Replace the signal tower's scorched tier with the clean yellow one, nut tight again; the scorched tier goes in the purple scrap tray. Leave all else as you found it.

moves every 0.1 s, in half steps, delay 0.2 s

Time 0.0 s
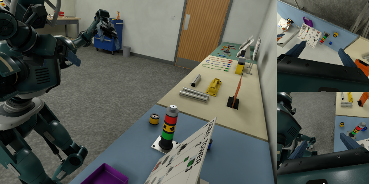C524 R440545395526560575597484480110e384568325 L462551508533563430562542567110e405562591

hold
R500496500 L500496500e500496500
R500484500e500482500 L500482500e500482500
R500466500e500466500 L500466500e500466500
R500452500e504456501 L500452500e506458500
R500444500e510454501 L500444500e515458499
R500448500e508454501 L500448500e509456499
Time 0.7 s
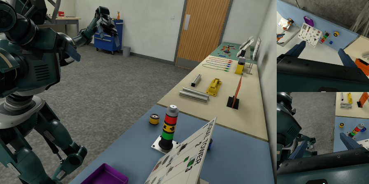C524 R440538395526560575597484480110e385562325 L462544508533563430562542567110e406556591

R500452500e504454501 L500454500e503456499
R500458500e498456499 L500458500e498456499
R500458500e498456499 L500458500e498456499
R500464500e494458500 L500462500e493456502
R500472500e486462498 L500472500e482456503
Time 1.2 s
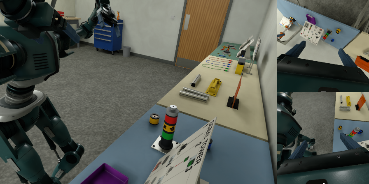C524 R440526394526560575597484480110e386552325 L462532508533563430561542567110e407547591

hold
hold
hold
hold
hold
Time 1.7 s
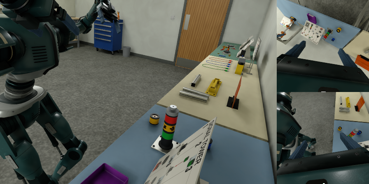C524 R440522395526560575597484480110e384545325 L462528508533563430561542567110e405539591

B501501498
B505504489
B512509472
B520514455
B527517442
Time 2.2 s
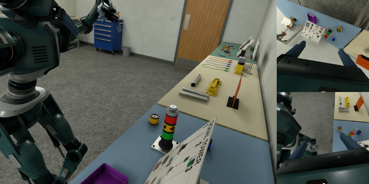C524 R439522394528560575596483478110e383545325 L464528506532563429563542566110e407539591

B530519437
B529519438
B525516445
B518512459
B510507477
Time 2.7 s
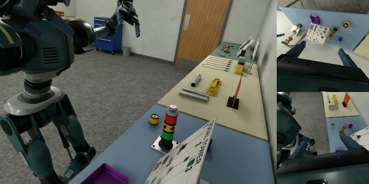C524 R440522387543560567589484458110e371545331 L488528492516563424575542551110e448539587

hold
hold
hold
hold
hold
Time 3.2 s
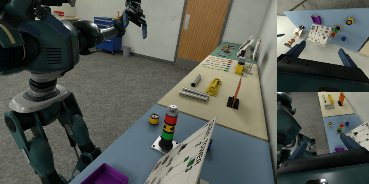C524 R439522385547560565586484453110e366545334 L494528487512563423578542546110e464539583

L500500500
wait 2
R513512504500504500500 L509510486504504499497
R530528510502508501495 L518522470509510497491
R550548514504514501500 L528536453516516495500
R564560517504518501497 L537546440521520494494
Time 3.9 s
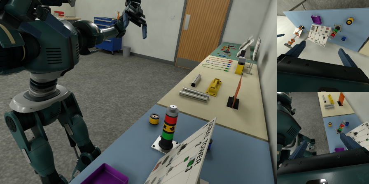C524 R440523385548560564586483452110e366545334 L494528486511564424579541546108e466539582

R572568519506520502500 L540552431523522493500
R577570521506522502496 L543554428524524491494
R577572523506524502500 L542552430524524491500
R577572523506524502497 L542552432524524491494
R577572523506522502500 L541552434524524491500
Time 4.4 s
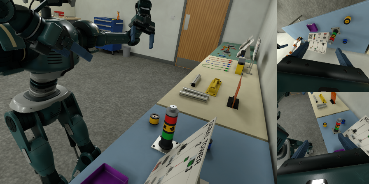C524 R457538390556559558578487438098e370549334 L504540470502577436589528536089e491547562

R577572523503522503496 L541552434526524492494
R577574523503524503500 L541552434526524492500
R577572521506524502497 L540550435524524491493
R575572521506524502500 L542548436524524491500
R575574523506524502496 L542548436524524491494
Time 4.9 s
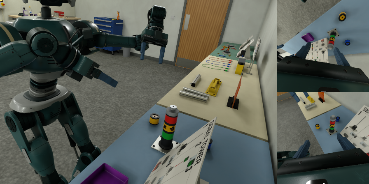C524 R477558397565558548563492423091e383557334 L515554452495589455597515520077e505548536

R577574523504524501500 L543550434524524491500e510470419
R577572521504524501497 L545550435523524489494e504468413
R572568519504522501500 L547548435523524489500e497476402
R564564517504520501500e550538533 L547548433524524491494e487482393
R549548512504516501500 L547544435521522492500
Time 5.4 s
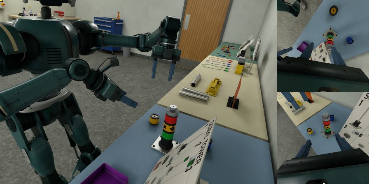C524 R497576403573557536546497411081e400569340 L527567435495597478600505500058e508543512

R533532509502510501500 L540542442520520492500
R518518504 L532534456515516492500
R506506500500502500500 L523522470508510494500
R500500500 L513510485503506497500
L506502496501502498497
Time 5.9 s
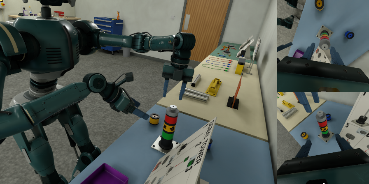C524 R509588406577557529536500407081e409576347 L538579418499600499598501480052e501539481

L502500501498500499497
hold
hold
hold
L499510496500500500493
